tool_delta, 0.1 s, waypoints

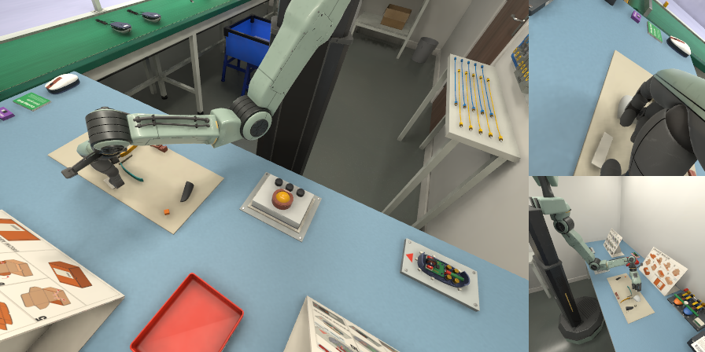R -378 582 444, 1 100 0, -78 1 62, 30, tips 21 22 129, 22 90 131, 8 52 90, -13 49 79. Base. Camera 621, 9 76 64, 99 -11 0

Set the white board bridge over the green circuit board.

R501500500499500499499t500500500i499500500m500500500r500500499 B500500500
